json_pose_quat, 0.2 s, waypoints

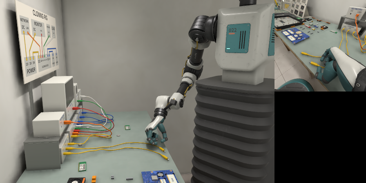R 214 -256 18, 14 50 -86, 96 -28 0, 11, tips 17 29 106, 17 65 108, 6 44 75, -10 40 66, -22 39 60. Base. Camera 959 319 470, -71 -68 -21, -69 72 0
{"arm": {"position": [0.214, -0.256, 0.018], "rotation": [0.160, -0.769, -0.580, -0.214], "gripper": 0.011, "thumb": [0.017, 0.029, 0.106], "index": [0.017, 0.065, 0.108], "middle": [0.006, 0.044, 0.075], "ring": [-0.010, 0.040, 0.066], "little": [-0.022, 0.039, 0.060]}, "base": [0.000, 0.000, 0.000]}

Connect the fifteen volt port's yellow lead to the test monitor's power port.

{"arm": {"position": [0.217, -0.249, 0.014], "rotation": [0.155, -0.784, -0.560, -0.219], "gripper": 0.009, "thumb": [0.017, 0.030, 0.106], "index": [0.017, 0.064, 0.108], "middle": [0.006, 0.044, 0.074], "ring": [-0.010, 0.040, 0.067], "little": [-0.021, 0.040, 0.059]}}
